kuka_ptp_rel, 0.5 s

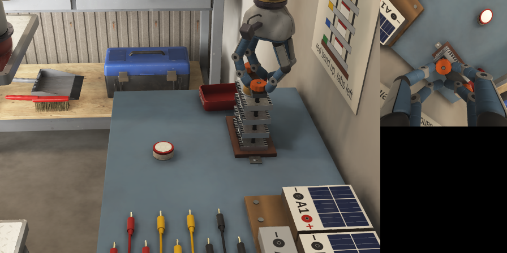R joints 20 44 85 0 51 -161, 839 -216 1001, 1 0 -100, -79 62 -1, 29, tips 19 -22 146, 18 22 146, -18 8 141, -18 -8 141. Torso joints 500. Camera 630 -1082 1455, 7 84 -54, 100 -7 1

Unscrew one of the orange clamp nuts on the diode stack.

PTP_REL {A1 1.30, A2 1.24, A3 -2.53, A4 -0.07, A5 1.23, A6 61.29}
GRIP(33.6)
SET_thumb({thumb_x -0.5, thumb_y -0.9, thumb_z -0.2})
SET_index({index_x 0.0, index_y 0.5, index_z 1.1})
SET_middle({middle_x 0.0, middle_y 13.0, middle_z 5.0})
SET_ring({ring_x 0.0, ring_y -13.0, ring_z 5.0})
